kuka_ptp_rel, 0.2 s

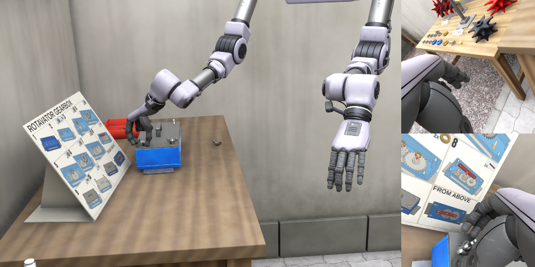R joints 28 5 48 -34 -74 93, 547 -428 919, 0 0 -100, 7 -100 0, 35, tips 15 22 124, 23 72 125, 5 72 125, -11 40 66, -27 37 59. L joints 19 -3 70 -4 -53 1, 596 243 929, 0 0 -100, -100 0 0, 96, tips 15 12 123, 26 -105 124, 5 -106 125, -16 -106 122, -40 -102 103. Torso joints 648. Base. Camera 1641 519 1369, -80 -52 -29, -53 85 -5

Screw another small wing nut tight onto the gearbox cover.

R: PTP_REL {A1 -0.05, A2 0.01, A3 0.30, A4 0.05, A5 -0.20, A6 -0.14}
R: GRIP(34.2)
